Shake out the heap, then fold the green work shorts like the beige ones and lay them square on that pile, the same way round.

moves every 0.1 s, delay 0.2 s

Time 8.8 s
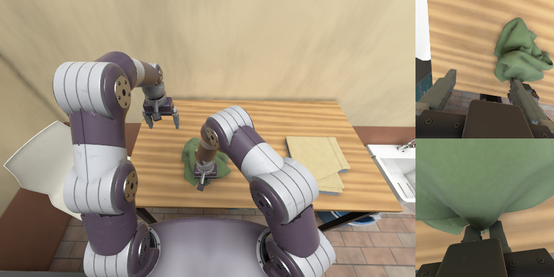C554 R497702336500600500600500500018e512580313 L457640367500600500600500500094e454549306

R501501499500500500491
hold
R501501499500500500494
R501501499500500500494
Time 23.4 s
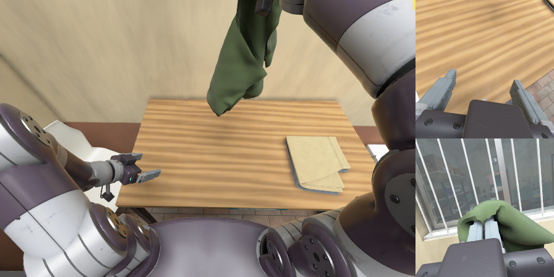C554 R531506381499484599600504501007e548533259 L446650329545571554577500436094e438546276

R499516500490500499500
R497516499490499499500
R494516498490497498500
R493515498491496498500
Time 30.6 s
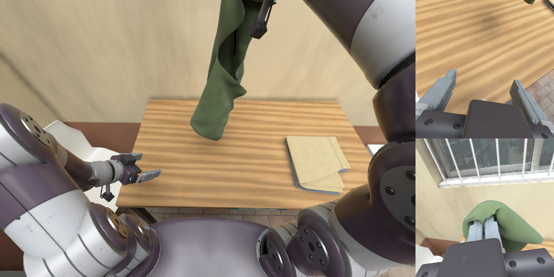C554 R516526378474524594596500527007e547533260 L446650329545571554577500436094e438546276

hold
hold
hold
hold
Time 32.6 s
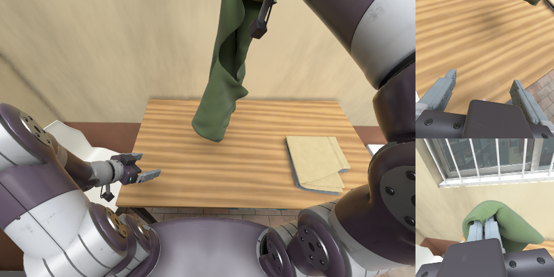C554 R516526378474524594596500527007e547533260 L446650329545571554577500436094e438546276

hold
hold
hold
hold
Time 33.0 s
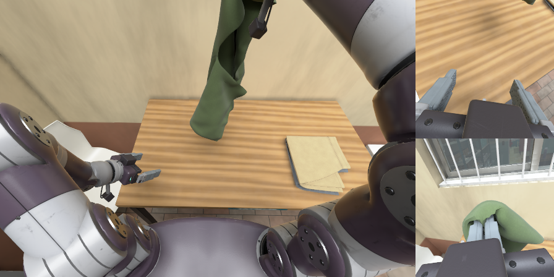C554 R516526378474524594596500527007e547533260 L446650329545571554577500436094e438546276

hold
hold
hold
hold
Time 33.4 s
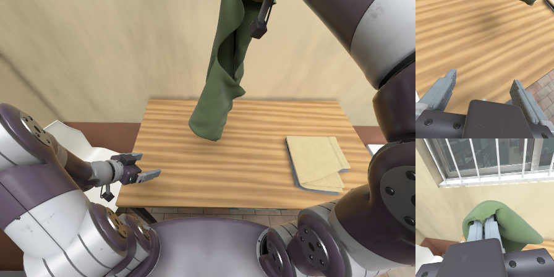C554 R516526378474524594596500527007e547533260 L446650329545571554577500436094e438546276

hold
hold
hold
hold
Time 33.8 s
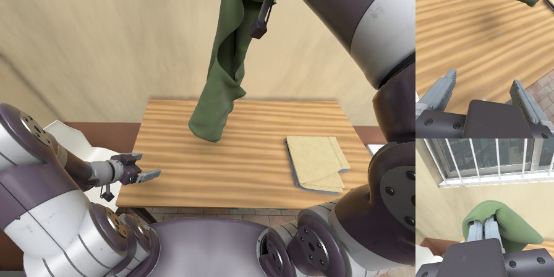C554 R516526378474524594596500527007e547533260 L446650329545571554577500436094e438546276

hold
hold
hold
hold
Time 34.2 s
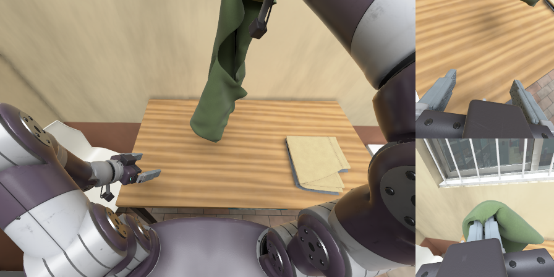C554 R516526378474524594596500527007e547533260 L446650329545571554577500436094e438546276

hold
hold
hold
hold
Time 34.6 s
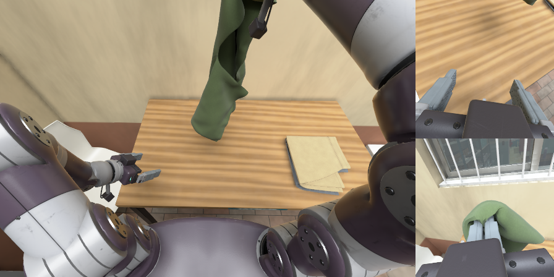C554 R516526378474524594596500527007e547533260 L446650329545571554577500436094e438546276

hold
hold
hold
hold
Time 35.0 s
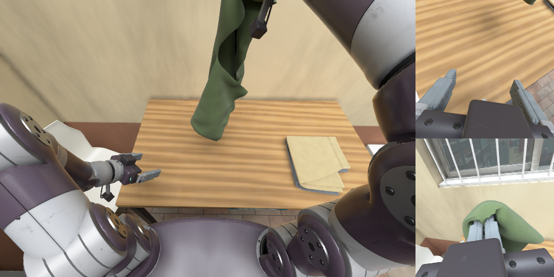C554 R516526378474524594596500527007e547533260 L446650329545571554577500436094e438546276

hold
hold
hold
hold
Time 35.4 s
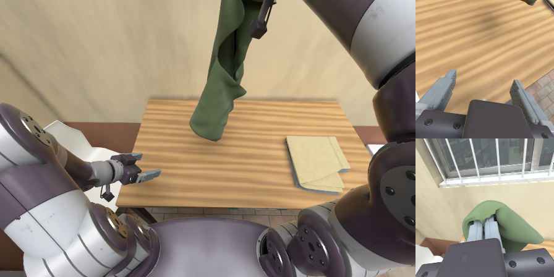C554 R516526378474524594596500527007e547533260 L446650329545571554577500436094e438546276

hold
hold
hold
hold
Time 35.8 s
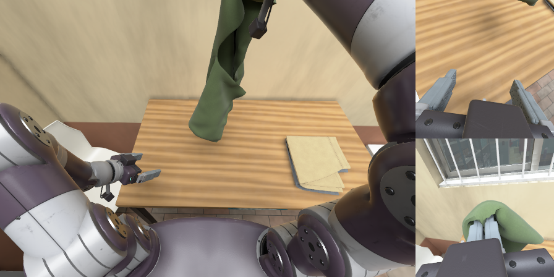C554 R516526378474524594596500527007e547533260 L446650329545571554577500436094e438546276

R500500500
R499506509
R497513519
R496520531
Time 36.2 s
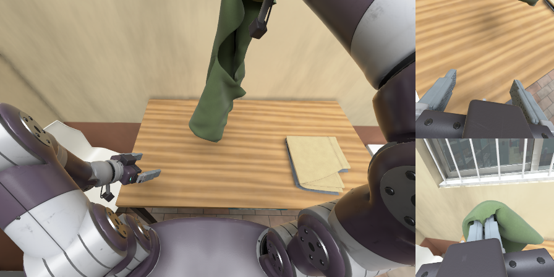C554 R515526379474524594596500527007e547533262 L446650329545571554577500436094e438546276

R494526539500501500500
R493529542
R493530543501501500500
R494530542
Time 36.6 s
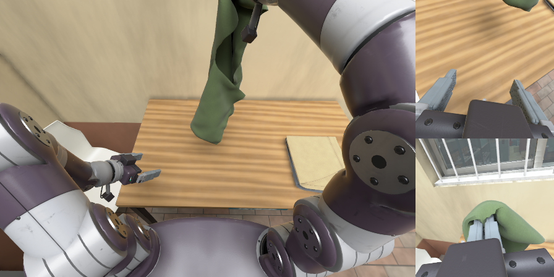C554 R513537395475525594597500526007e544535275 L446650328545571554577500436094e438546276

R494530541
R494530539501501500500
R494533535500501500500
R495537526498501500500
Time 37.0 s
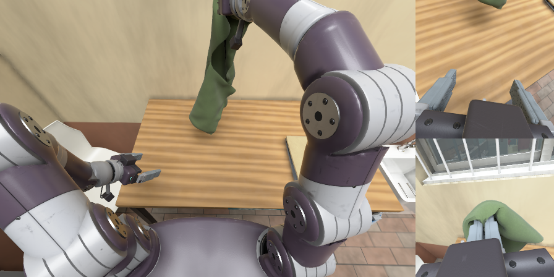C554 R510551413476525594597500525007e540541291 L446650328545571554577500436094e438546276

R497541516497500499500
R498543509497500499500e496507515
R499545504496500499500e497506513
R499544497494500499500e498504507
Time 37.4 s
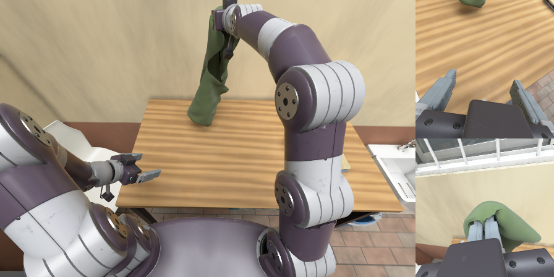C554 R508566421477529593597500524007e538546301 L446650328545571554577500436094e438546276

R500543489493500499500e499502501
R501538479493499498500e500497494
R501537471492499498500e501494489
R502536467492499498500e501493487
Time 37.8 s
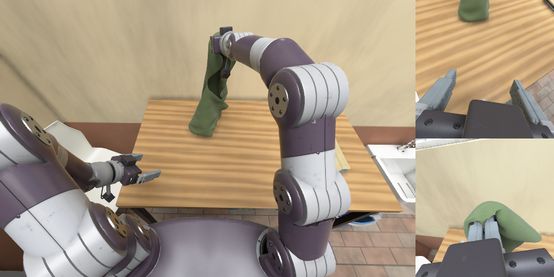C554 R508588418477539589597500525007e537547301 L446651328545571554577500436094e437546276

R502536467492499498500e501493488
R502537467491499498500e500495490
R502537467491499498500e500496491
R502538466491499498500e499497492
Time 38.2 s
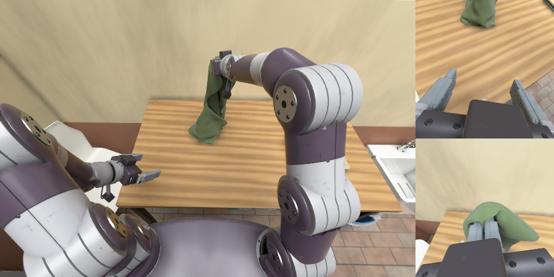C554 R508601407478548585597500526007e538544297 L446651328545571554577500436094e437546277

R502537466491499498500e499497494
R502537466491499497500e498499495
R502537466491499497500e498500497
R502537466491499498500e497501498
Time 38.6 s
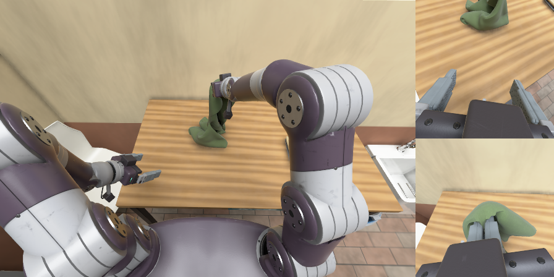C554 R509620392479560577596500527007e537544294 L446651328545571554577500436094e437547277

R502536466491500498500e497501500
R503536465491499497500e496502500
R503535463490499497500e496502501
R503534463489499497500e496502501
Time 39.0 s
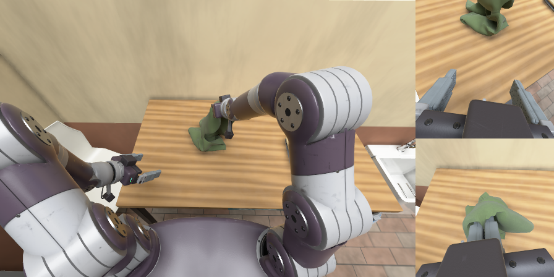C554 R510633380480569570596500527007e536544294 L446651328545571554577500436094e437547277

R503533462488499497500e495502503 Le500500499
R503532461488498497500
R503532461489498497500
R504533461489499496500
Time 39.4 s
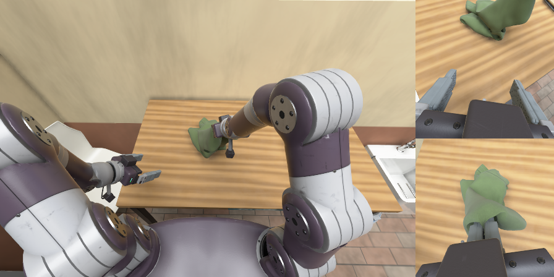C554 R511649365483580558596500529007e534546294 L446652329545571554577500436094e437547277

R504532461488499496500
R503532461488498496500
R503532461489498497500
R504532461489499497500
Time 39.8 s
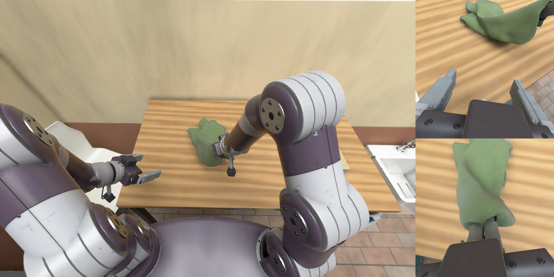C554 R513663349487589544595499531007e531549297 L446652329545571554577500436094e437547277

R504532461488499497500
R503531461488498496500
R503529463489499497500
R503524469491499497500
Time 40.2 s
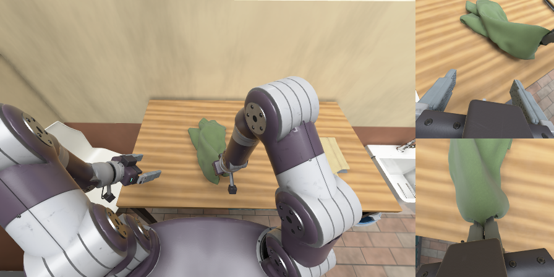C554 R514678331491596527594499533007e526555302 L446652329545571554577500436094e437547277

R503518477493499498500
R502509487
hold
hold
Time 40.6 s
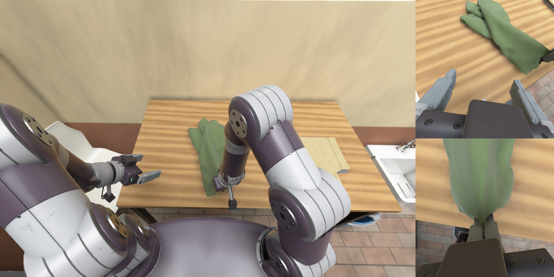C554 R515686321494598517594500534007e522561305 L447652328545571554577500436094e437547277

R501499499499500500500
hold
hold
R500508499499501500500
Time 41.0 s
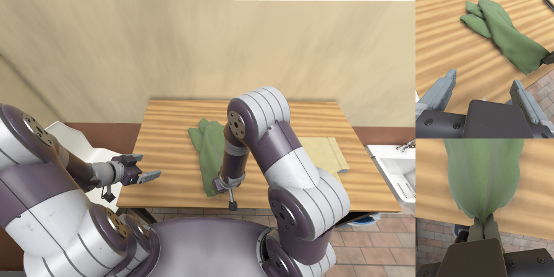C554 R515687321494599516594500534007e522561305 L446652329545571554577500436094e437547277

R501518499497503499505
R501525499495505498500
R501526499495506498517
R501520498497504499500
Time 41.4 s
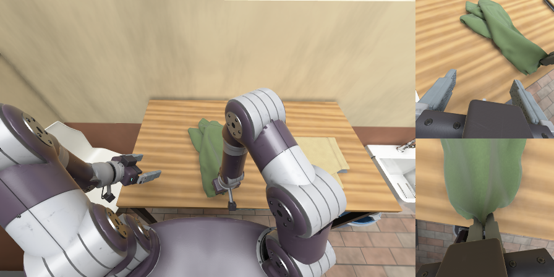C554 R515692321496599513595500531012e520567310 L446652329545571554577500436094e437547277

R501511498498502500524
R501504499
hold
hold
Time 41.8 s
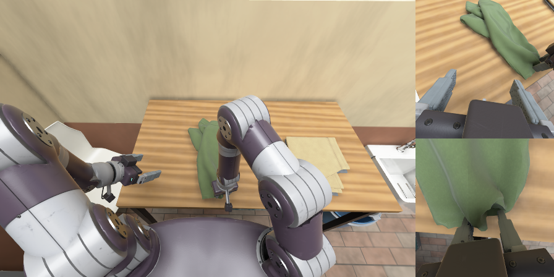C554 R515699320498600508596500526053e518573313 L447652328545571554577500436094e437547277

hold
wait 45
R501500499500500500513
hold
hold
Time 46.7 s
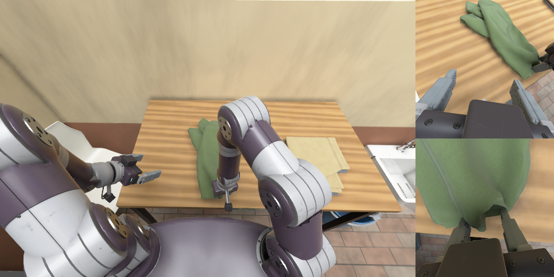C554 R515699321498600508596500526066e518573313 L446652328545571554577500436094e437547277

R500499499
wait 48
R502493500499501500500 L502499501497498502500
R503486501499503500504 L504499504494495504500
R504479501498504499500 L507499506492493505500
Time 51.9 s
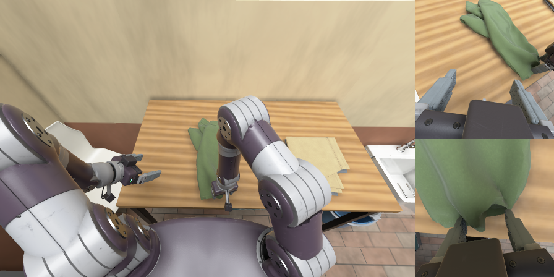C554 R515699320498600508596500526066e519572312 L447652329545571554577500436094e438547277

R504477500497504499500 L508498506491492506500
R502484501498503500500 L505498504493494505500
hold
R501498500 L501499500
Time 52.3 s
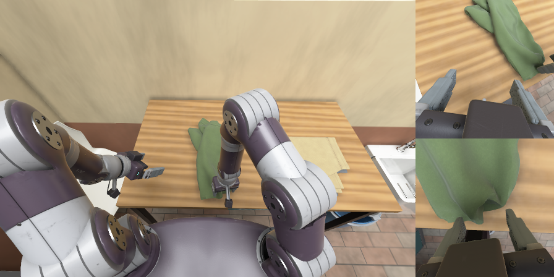C554 R516691321499600505598500521070e521564310 L449652331534580549583499444094e444543275

R501493500499501499500 L502500501497498501500
R502487500498502500503 L504499503495496503500
R502485500497503500500 L506498504494494504500
R505481503498503499506 L507498505492493505500
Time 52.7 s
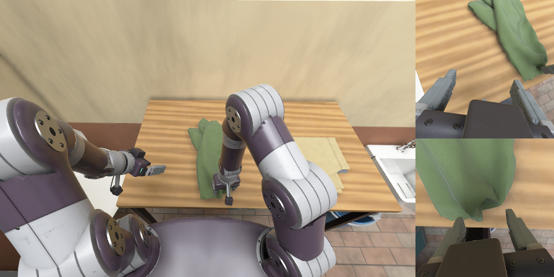C554 R517688321499600504598500519070e522561310 L450652332530584546585498448094e446542275

R508477505498504498500 L509499507489491506500
R511474509498505498504 L511500509488490505500
R514474514499505499500 L512500510489490504500
R515475517499504500504 L513500511490490503500e509500515
